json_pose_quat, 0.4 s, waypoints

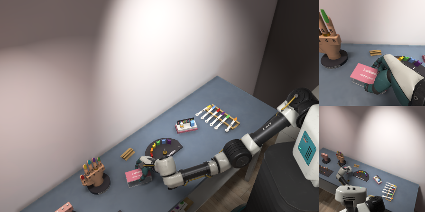R 716 -188 52, 47 10 -88, 20 -98 0, 34, tips 15 12 124, 15 78 126, 6 44 67, -10 40 59, -21 40 53. Base. Camera 663 578 1262, -6 -70 -71, -99 12 -4
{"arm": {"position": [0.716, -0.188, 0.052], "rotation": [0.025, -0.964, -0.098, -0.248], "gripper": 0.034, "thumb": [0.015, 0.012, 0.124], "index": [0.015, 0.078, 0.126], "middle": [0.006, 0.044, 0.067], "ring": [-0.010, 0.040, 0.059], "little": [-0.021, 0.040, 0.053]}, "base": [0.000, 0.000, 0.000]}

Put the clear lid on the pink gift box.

{"arm": {"position": [0.716, -0.190, 0.068], "gripper": 0.019, "thumb": [0.016, 0.025, 0.123], "index": [0.016, 0.067, 0.124], "middle": [0.006, 0.044, 0.064], "ring": [-0.010, 0.041, 0.057], "little": [-0.021, 0.041, 0.051]}, "base": [-0.001, 0.000, 0.000]}
